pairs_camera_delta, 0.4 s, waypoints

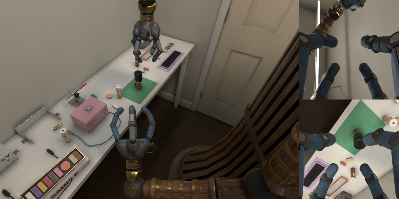R -17 -224 918, -3 70 71, -80 -44 40, 74, tips 0 -47 179, 47 0 178, -1 47 179, -47 0 179. L -66 46 705, -5 -99 16, -4 16 99, 65, tips 0 42 179, 42 0 179, 0 -42 179, -43 0 179. Base. Camera 1548, 3 -69 -72

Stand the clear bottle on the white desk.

done
